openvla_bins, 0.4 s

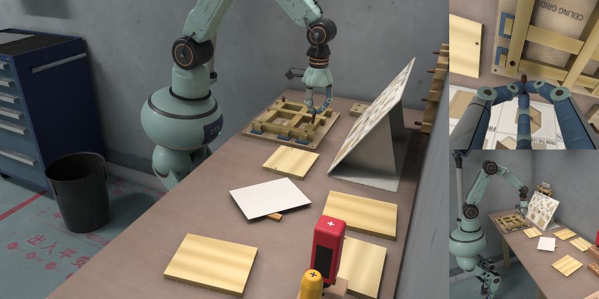R 298 -132 1270, 2 87 49, 69 -37 62, 5, tips 0 -9 146, 8 5 146, -12 6 146. Base. Camera 620, -2 -87 -48

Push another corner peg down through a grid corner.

111 143 121 128 128 128 0 128 128 128 128 128 128 128 128 128 128 128 128
